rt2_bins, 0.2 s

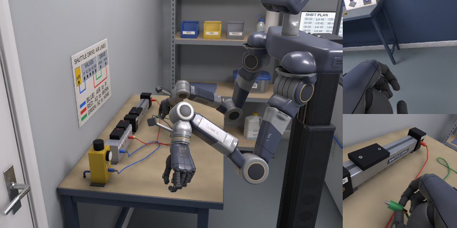R 515 -322 61, 36 4 -93, 14 -99 1, 0, tips 19 37 106, 18 59 108, 6 45 63, -10 43 56, -22 42 51. L 508 389 135, 34 11 -93, 30 -95 0, 10, tips 17 -30 106, 18 -65 108, 7 -44 74, -10 -40 66, -21 -39 59. Base. Camera 547 1231 725, -5 -92 -38, -100 6 0

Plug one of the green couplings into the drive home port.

0 141 142 123 129 128 98 255 128 128 128 128 128 128 128 128 128 128 128 128 128 128 128 128 128 128 128 128 128 230 128 128 128 128 128 128 128 128 128 128 128 128 128 128 128 128 128 128
